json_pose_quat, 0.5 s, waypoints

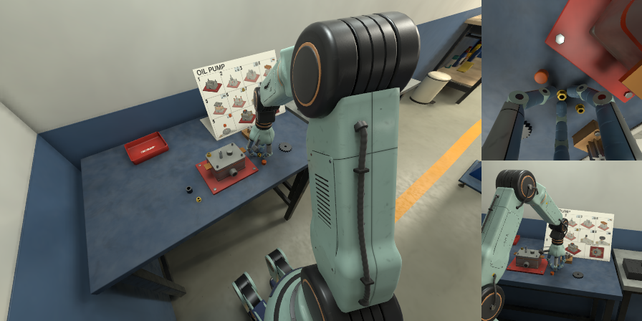R 426 -174 14, 1 0 -100, 99 11 1, 20, tips 0 -18 146, 16 9 146, -16 9 146. Camera 47 168 554, 55 -36 -76, -55 -84 0
{"arm": {"position": [0.426, -0.174, 0.014], "rotation": [0.003, 0.668, 0.744, 0.003], "gripper": 0.020, "thumb": [0.000, -0.018, 0.146], "index": [0.016, 0.009, 0.146], "middle": [-0.016, 0.009, 0.146]}}

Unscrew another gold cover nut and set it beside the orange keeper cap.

{"arm": {"position": [0.426, -0.174, 0.024], "rotation": [0.003, 0.667, 0.745, 0.004], "gripper": 0.011, "thumb": [0.000, -0.014, 0.144], "index": [0.009, 0.005, 0.143], "middle": [-0.009, 0.006, 0.143]}}
